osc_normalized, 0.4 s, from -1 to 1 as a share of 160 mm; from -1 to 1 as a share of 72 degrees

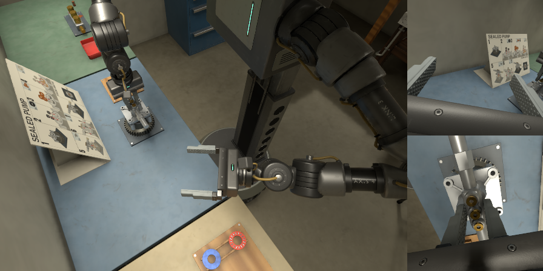R 497 -78 153, 0 0 -100, 100 8 0, 26. L 457 332 304, 84 -54 -7, -55 -84 -5, 110. Base. Camera 553 571 868, -26 -47 -84, -88 48 1

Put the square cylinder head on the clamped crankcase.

[0.002, 0.002, -0.049, 0.000, 0.000, 0.000, 0.99, 0.000, 0.000, 0.000, 0.000, 0.000, 0.000, -1.00, 0.000, 0.000, 0.000]
